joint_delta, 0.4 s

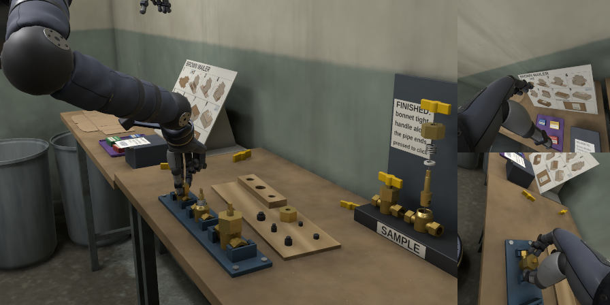R joints -63 38 29 121 70 -36 -38, 225 -403 51, 0 0 -100, 93 37 0, 33, tips 15 23 124, 24 70 126, 6 71 126, -10 40 66, -21 39 60. L joints 93 0 -73 79 53 -97 71, 581 -94 426, 0 0 -100, -100 0 0, 96, tips 15 12 123, 21 -106 124, 4 -106 125, -13 -107 122, -28 -104 102. Torso joints 853. Base. Camera -624 -1000 448, 83 47 -30, 48 -88 -3

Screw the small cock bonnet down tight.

R498507501495518502483501t499500500i500500500m500500500l500499500 L500499500497500501499500 B500500500
